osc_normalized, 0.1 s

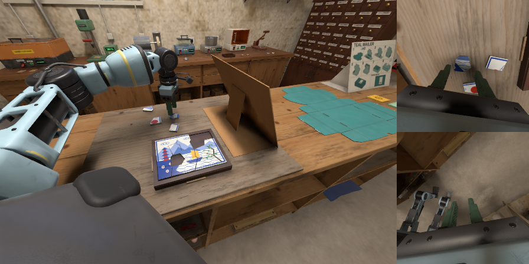R 415 -229 103, 0 0 -100, 50 -87 0, 25. L 561 475 61, 0 1 -100, -86 -51 0, 56. Base. Head 38 41. Camera 214 52 387, 59 46 -66, 61 -79 0

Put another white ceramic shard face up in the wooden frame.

[0.000, 0.000, 0.000, 0.000, 0.000, 0.000, 0.54, 0.001, 0.004, 0.000, 0.000, 0.000, 0.000, -0.02, 0.000, 0.000, 0.000, 0.000, 0.000]
